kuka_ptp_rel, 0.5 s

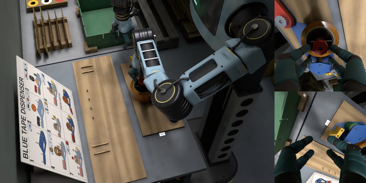R joints 27 66 -55 129 -123 85 116, 334 -242 131, 0 0 -100, -50 87 0, 32, tips 19 -24 131, 19 24 131, -19 23 131, -19 -23 131. L joints 59 11 -97 103 -121 81 72, 298 -59 101, -4 -8 -100, 92 -38 0, 42, tips 19 29 131, 19 -29 131, -19 -28 131, -19 29 131. Torso joints 868. Base. Camera 525 728 1063, -15 -59 -79, -97 26 -1

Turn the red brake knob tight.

R: GRIP(31.4)
L: PTP_REL {A1 -9.36, A2 0.18, A3 8.31, A4 0.11, A5 -11.77, A6 7.95, A7 54.28}
L: GRIP(41.9)
